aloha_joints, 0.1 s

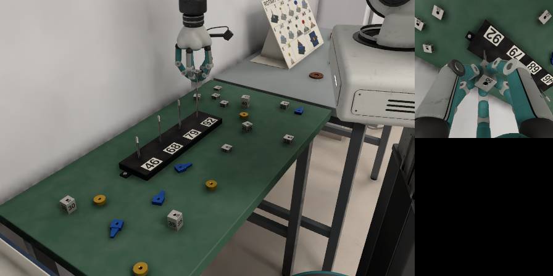R joints 28 40 105 -2 36 -77, 518 -257 169, 0 0 -100, 64 77 0, 19, tips 0 -17 146, 19 -6 146, 11 15 146, -11 13 145, -16 -4 146. Torso joints 870. Base. Camera 240 763 599, 20 -83 -53, -97 -22 -2
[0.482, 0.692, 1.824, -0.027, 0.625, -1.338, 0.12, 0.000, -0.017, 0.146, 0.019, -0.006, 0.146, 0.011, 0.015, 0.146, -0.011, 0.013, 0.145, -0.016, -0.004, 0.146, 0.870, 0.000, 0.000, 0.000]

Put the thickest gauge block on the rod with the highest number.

[0.481, 0.722, 1.817, -0.028, 0.602, -1.336, 0.03, 0.000, -0.002, 0.137, -0.003, 0.000, 0.132, -0.001, -0.003, 0.133, 0.005, 0.009, 0.138, 0.002, -0.012, 0.137, 0.870, 0.000, 0.000, 0.000]
